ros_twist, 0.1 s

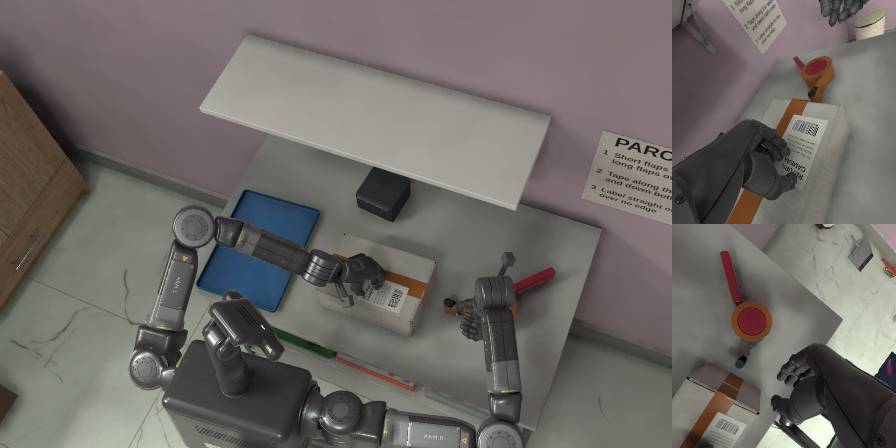R 398 -409 203, 13 71 -69, -11 -68 -73, 22, tips 15 28 125, 21 65 126, 4 66 125, -13 66 122, -28 68 109. L 436 -158 120, -2 -3 -100, -72 69 -1, 25, tips 15 -27 125, 21 -67 125, 4 -67 125, -12 -68 121, -28 -69 110. Base. Camera -293 -512 1856, 44 25 -86, 30 -95 -11

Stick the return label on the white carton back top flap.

right_twist: {linear: {x: -0.004, y: -0.012, z: 0.005}, angular: {x: 0.00, y: 0.00, z: 0.00}}
right_gripper: {position: 0.022}
right_thumb: {thumb_x: 0.000, thumb_y: 0.000, thumb_z: 0.000}
right_index: {index_x: 0.000, index_y: 0.000, index_z: 0.000}
right_middle: {middle_x: 0.000, middle_y: 0.000, middle_z: 0.000}
right_ring: {ring_x: 0.000, ring_y: 0.000, ring_z: 0.000}
right_little: {little_x: 0.000, little_y: 0.000, little_z: 0.000}
left_twist: {linear: {x: 0.008, y: 0.003, z: -0.001}, angular: {x: 0.00, y: 0.00, z: 0.00}}
left_gripper: {position: 0.028}
left_thumb: {thumb_x: 0.000, thumb_y: 0.000, thumb_z: 0.000}
left_index: {index_x: 0.000, index_y: 0.000, index_z: 0.000}
left_middle: {middle_x: 0.000, middle_y: 0.000, middle_z: 0.000}
left_ring: {ring_x: 0.000, ring_y: 0.000, ring_z: 0.000}
left_little: {little_x: 0.000, little_y: 0.000, little_z: 0.000}
cmd_vel: {linear: {x: 0.000, y: 0.000}, angular: {z: 0.00}}
